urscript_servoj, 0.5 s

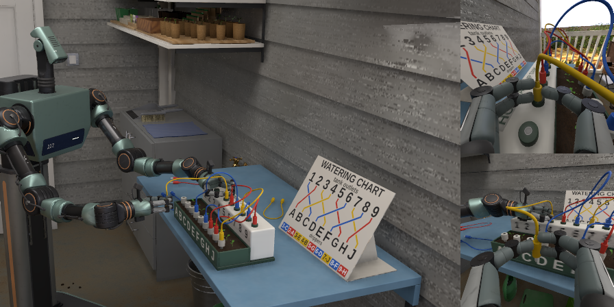R joints 39 11 61 95 -72 5, 699 -118 143, 39 92 0, 91 -39 9, 5, tips 0 -13 129, 12 8 130, -12 11 130. L joints 45 -9 55 45 -27 33, 838 45 141, 88 -45 -12, -46 -88 -9, 9, tips 0 14 129, 12 -11 130, -12 -12 130. Torso joints 658. Base. Camera 1704 -1625 842, -44 85 -28, 89 46 2
servoj([0.6740, 0.1897, 1.0631, 1.6648, -1.2632, 0.0837]) # right
rq_move(244) # right
set_thumb([0.000, -0.013, 0.129]) # right
set_index([0.012, 0.008, 0.130]) # right
set_middle([-0.012, 0.011, 0.130]) # right
servoj([0.7813, -0.1658, 0.9640, 0.7868, -0.4791, 0.5846]) # left
rq_move(237) # left
set_thumb([0.000, 0.014, 0.129]) # left
set_index([0.012, -0.011, 0.130]) # left
set_middle([-0.012, -0.012, 0.130]) # left
set_torso([0.658])
set_base([0.000, 0.000, 0.0000])

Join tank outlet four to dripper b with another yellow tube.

servoj([0.5475, 0.0948, 1.2470, 1.6446, -1.1977, 0.1233]) # right
rq_move(255) # right
set_thumb([0.000, 0.000, 0.121]) # right
set_index([0.012, -0.001, 0.125]) # right
set_middle([-0.012, 0.000, 0.124]) # right
servoj([0.5927, -0.1457, 1.3114, 0.6628, -0.6224, 0.7363]) # left
rq_move(209) # left
set_thumb([0.000, 0.020, 0.129]) # left
set_index([0.012, -0.020, 0.130]) # left
set_middle([-0.012, -0.019, 0.130]) # left
set_base([0.000, 0.000, 0.0001])
